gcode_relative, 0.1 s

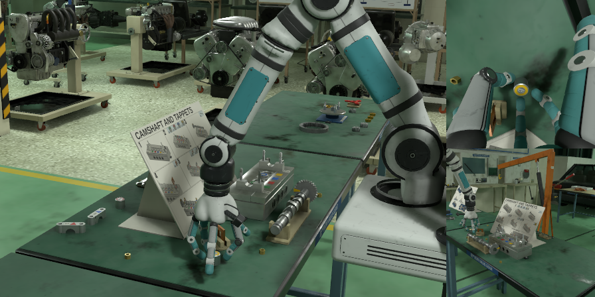R 465 66 28, 0 0 -100, 100 0 0, 42, tips 0 -29 146, 113 -37 129, 17 23 147, -17 23 146, -112 -36 130. Base. Camera -51 1277 674, 37 -89 -29, -92 -39 3

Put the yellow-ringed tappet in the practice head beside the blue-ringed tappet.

G91 G1 X0.0 Y0.0 Z0.0 A0.0 B0.0 C0.0 S37.5
M100 (thumb) 0.0 2.0 0.5
M100 (middle) -2.0 -2.4 0.0
M100 (ring) 1.1 -1.6 0.4
